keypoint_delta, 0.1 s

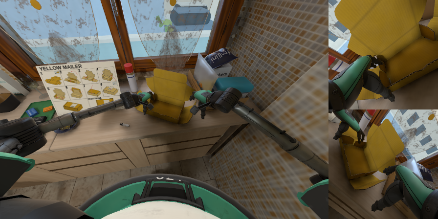R 169 425 367, 9 98 17, -32 -13 94, 96, tips 15 -12 123, 24 106 124, 6 106 125, -10 40 66, -21 39 59. L -100 526 469, 6 98 17, -36 18 -91, 96, tips 15 12 123, 21 -102 125, 3 -121 120, -12 -106 122, -28 -104 103. Base. Head 3 50. Camera 579, 0 77 64, 100 0 0

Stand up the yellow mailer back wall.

R500501502500500500500500500t500500500i500500500m500500500r500500500l500500500 L499512503499495491495509485t500500501i500497499m501525507r500500500l500500500 B500500500
